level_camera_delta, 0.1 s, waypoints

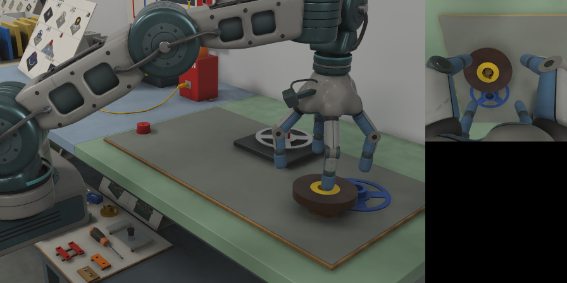R 191 365 796, 0 100 0, 8 0 100, 122, tips 0 -70 157, 71 0 157, 0 71 158, -70 0 158. Base. Camera 1308, 0 38 92, 100 0 0

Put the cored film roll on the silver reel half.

R503511479499499500501t500500500i500500501m500500500r500500500 B500500500
